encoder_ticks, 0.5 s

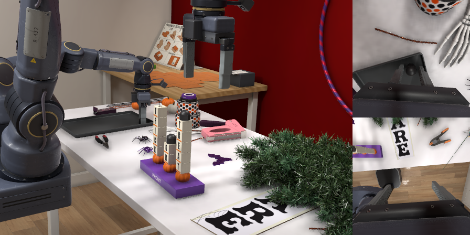R joints -1 1 -35 75 -16 93 -36, 321 -500 383, 0 0 -100, 0 -100 0, 110. L joints 26 77 45 29 -64 80 -23, 666 380 19, 0 0 -100, -35 -94 0, 40. Torso joints 584. Base. Camera -251 -1272 571, 53 80 -27, 84 -54 3
2034,2059,1652,2902,1865,3102,1640,110,2346,2927,2558,2375,1318,2959,1781,40,584,0,0,2048

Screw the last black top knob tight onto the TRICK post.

2034,2059,1652,2902,1865,3102,1640,110,2344,2929,2558,2369,1319,2962,1778,32,584,0,0,2048
